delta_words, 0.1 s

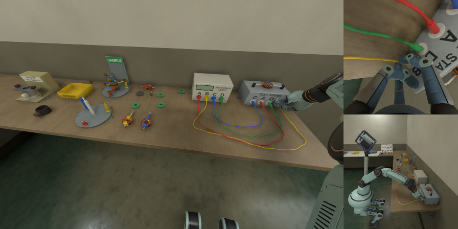R 616 426 490, 7 85 52, 12 -52 84, 14, tips 0 27 99, 8 -2 140, -9 -2 140. Base. Camera 1279, 0 70 71, 100 0 0

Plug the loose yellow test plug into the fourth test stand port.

R left 1 down 2 tipaway 0 close 14t500500498i494501497m507500497 B500500500
